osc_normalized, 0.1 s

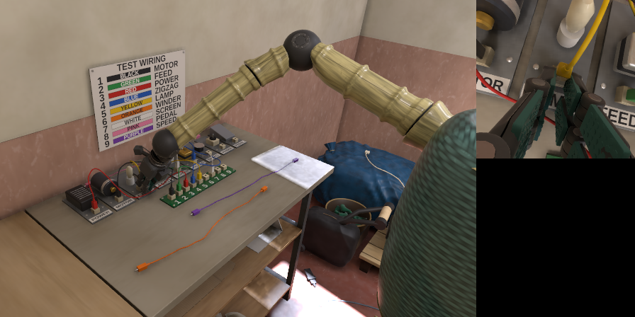R 960 -76 43, 49 -10 -87, -20 -98 0, 12. Base. Camera 238 750 773, 36 -79 -50, -89 -46 7

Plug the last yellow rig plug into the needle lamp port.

[0.000, 0.000, -0.017, 0.000, 0.000, 0.000, 1.00, 0.000, 0.000, 0.000]
